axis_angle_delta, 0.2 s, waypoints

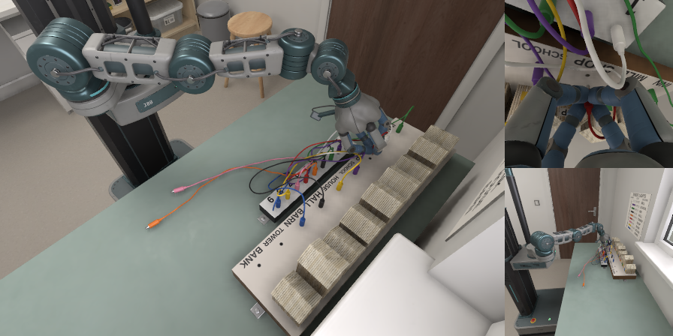R 713 277 825, 50 22 -84, 31 86 41, 6, tips 0 -10 154, 9 0 152, 0 15 156, -15 0 156. Camera 841 -270 1404, -43 41 -80, 74 68 -5

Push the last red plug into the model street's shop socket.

position: 0.0 0.0 -0.3; rotation: 0.65 -0.40 0.65 0.1; gripper: 0.0; thumb: 0.0 1.4 -0.9; index: -2.1 0.0 -1.4; middle: 0.0 -3.0 -2.0; ring: 2.8 0.0 -1.9
